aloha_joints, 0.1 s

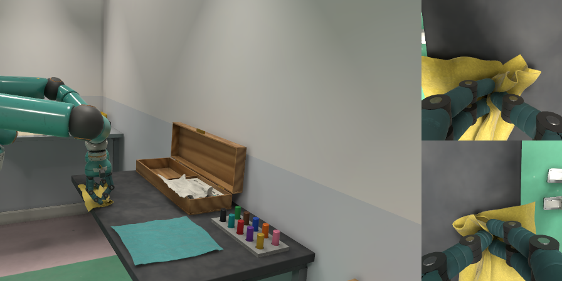R joints 90 47 -85 105 -102 72 79, 449 -87 24, 8 2 -100, -100 0 -8, 0, tips 0 -8 146, 12 2 147, -12 3 146. L joints 97 43 -94 95 -94 66 73, 484 79 21, 7 -1 -100, 100 -1 7, 0, tips 0 7 146, 12 -5 147, -12 -5 148. Torso joints 461. Base. Camera 143 -1377 508, 49 85 -19, 87 -48 6
[1.701, 0.753, -1.649, 1.658, -1.648, 1.151, 1.276, 0.00, 0.000, 0.007, 0.146, 0.012, -0.005, 0.147, -0.012, -0.005, 0.148, 1.565, 0.823, -1.488, 1.831, -1.789, 1.265, 1.380, 0.00, 0.000, -0.008, 0.146, 0.012, 0.002, 0.147, -0.012, 0.003, 0.146, 0.461, 0.000, 0.000, 0.000]

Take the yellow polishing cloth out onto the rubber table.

[1.697, 0.761, -1.655, 1.671, -1.655, 1.154, 1.288, 0.00, 0.000, -0.019, 0.130, 0.012, 0.017, 0.135, -0.012, 0.018, 0.135, 1.560, 0.829, -1.494, 1.838, -1.790, 1.271, 1.382, 0.00, 0.000, 0.019, 0.130, 0.012, -0.019, 0.136, -0.012, -0.015, 0.136, 0.461, 0.000, 0.000, 0.000]
